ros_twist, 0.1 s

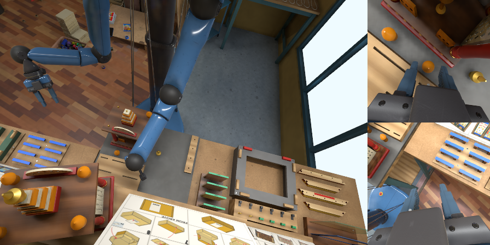R 408 -403 986, 44 37 -82, 64 -77 0, 44. L 526 57 845, -32 -19 -93, -51 86 0, 44. Base. Camera 767 244 1822, -47 1 -89, -22 97 13

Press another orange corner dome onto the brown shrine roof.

right_twist: {linear: {x: 0.000, y: 0.000, z: 0.000}, angular: {x: 0.00, y: 0.00, z: 0.00}}
right_gripper: {position: 0.044}
left_twist: {linear: {x: -0.035, y: -0.017, z: -0.079}, angular: {x: 0.00, y: 0.00, z: 0.00}}
left_gripper: {position: 0.044}
cmd_vel: {linear: {x: 0.000, y: 0.000}, angular: {z: 0.00}}
